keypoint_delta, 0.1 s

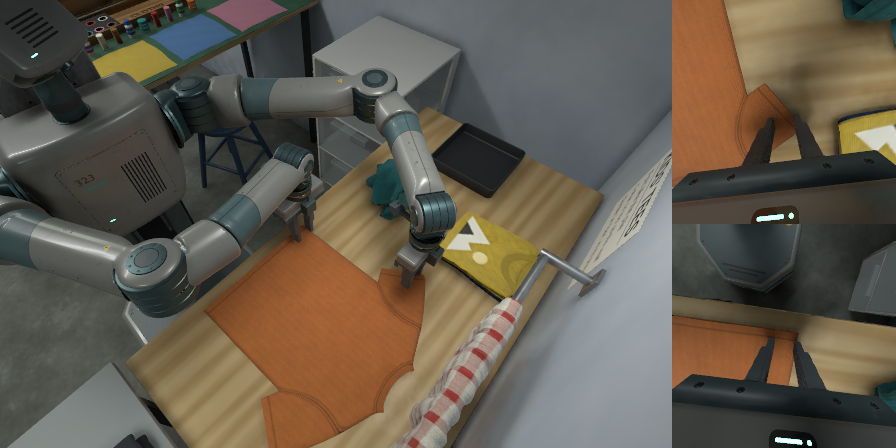R -91 805 541, 0 100 0, 67 0 74, 35. L 183 805 408, 1 100 0, 67 0 75, 35. Base. Camera 1608, 0 82 57, 100 0 0

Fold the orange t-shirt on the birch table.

R500502500501500500500500500 L499503500
